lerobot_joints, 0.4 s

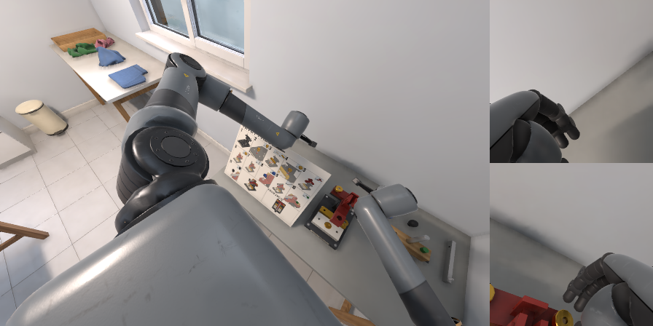R joints 34 28 -55 95 9 -77 72, 598 -63 944, 0 0 -100, 99 -15 0, 34, tips 17 21 124, 26 72 124, 6 72 125, -13 40 67. L joints 58 75 -89 111 32 -64 91, 576 321 975, -7 18 -98, -94 -34 1, 35, tips 16 -21 124, 26 -72 125, 6 -73 125, -13 -40 67. Torso joints 790. Base. Head 50 55. Camera 96 56 1534, 37 44 -82, 77 -64 0
{"right_j1.pos": 33.9, "right_j2.pos": 28.2, "right_j3.pos": -55.4, "right_j4.pos": 94.6, "right_j5.pos": 8.6, "right_j6.pos": -76.6, "right_j7.pos": 72.1, "right_grip.pos": 35, "right_thumb_x.pos": 16.8, "right_thumb_y.pos": 21.3, "right_thumb_z.pos": 123.5, "right_index_x.pos": 25.8, "right_index_y.pos": 72.0, "right_index_z.pos": 124.3, "right_middle_x.pos": 5.6, "right_middle_y.pos": 71.7, "right_middle_z.pos": 124.5, "right_ring_x.pos": -13.1, "right_ring_y.pos": 40.3, "right_ring_z.pos": 66.7, "left_j1.pos": 58.2, "left_j2.pos": 75.0, "left_j3.pos": -89.1, "left_j4.pos": 111.0, "left_j5.pos": 31.5, "left_j6.pos": -63.7, "left_j7.pos": 90.7, "left_grip.pos": 36, "left_thumb_x.pos": 16.5, "left_thumb_y.pos": -21.5, "left_thumb_z.pos": 123.6, "left_index_x.pos": 25.8, "left_index_y.pos": -72.4, "left_index_z.pos": 124.6, "left_middle_x.pos": 5.6, "left_middle_y.pos": -72.6, "left_middle_z.pos": 124.7, "left_ring_x.pos": -13.1, "left_ring_y.pos": -40.3, "left_ring_z.pos": 66.9, "t1.pos": 790.0, "forward.pos": 0.0, "left.pos": 0.0, "turn_left.pos": 0.0, "pan.pos": 50.3, "tilt.pos": 55.0}

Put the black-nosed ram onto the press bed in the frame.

{"right_j1.pos": 33.1, "right_j2.pos": 33.1, "right_j3.pos": -51.4, "right_j4.pos": 96.0, "right_j5.pos": 12.4, "right_j6.pos": -74.1, "right_j7.pos": 67.5, "right_grip.pos": 35, "right_thumb_x.pos": 16.4, "right_thumb_y.pos": 20.9, "right_thumb_z.pos": 123.6, "right_index_x.pos": 25.7, "right_index_y.pos": 71.4, "right_index_z.pos": 124.8, "right_middle_x.pos": 5.6, "right_middle_y.pos": 72.3, "right_middle_z.pos": 124.7, "right_ring_x.pos": -13.5, "right_ring_y.pos": 40.5, "right_ring_z.pos": 65.9, "left_j1.pos": 58.2, "left_j2.pos": 74.9, "left_j3.pos": -89.1, "left_j4.pos": 111.0, "left_j5.pos": 31.5, "left_j6.pos": -63.8, "left_j7.pos": 90.7, "left_grip.pos": 36, "left_thumb_x.pos": 16.6, "left_thumb_y.pos": -21.6, "left_thumb_z.pos": 123.7, "left_index_x.pos": 26.2, "left_index_y.pos": -72.3, "left_index_z.pos": 124.6, "left_middle_x.pos": 5.6, "left_middle_y.pos": -72.9, "left_middle_z.pos": 125.0, "left_ring_x.pos": -13.1, "left_ring_y.pos": -40.3, "left_ring_z.pos": 67.0, "t1.pos": 790.0, "forward.pos": 0.0, "left.pos": 0.0, "turn_left.pos": 0.0, "pan.pos": 50.2, "tilt.pos": 55.0}
